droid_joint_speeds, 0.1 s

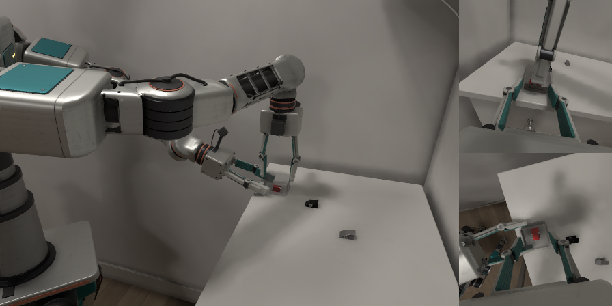R joints 89 25 -78 49 -139 114 121, 733 -316 59, 0 0 -100, 71 -71 0, 66. L joints 79 -16 -112 50 -4 -27 -66, 709 -293 18, 67 -67 -31, -71 -71 0, 63. Torso joints 233. Camera 264 -975 485, 40 82 -42, 90 -44 0

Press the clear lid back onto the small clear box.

[-0.04, -0.01, 0.01, -0.02, 0.00, -0.05, 0.01, 0.57, 0.00, -0.01, 0.00, -0.02, 0.00, 0.01, 0.00, 0.63, 0.000]
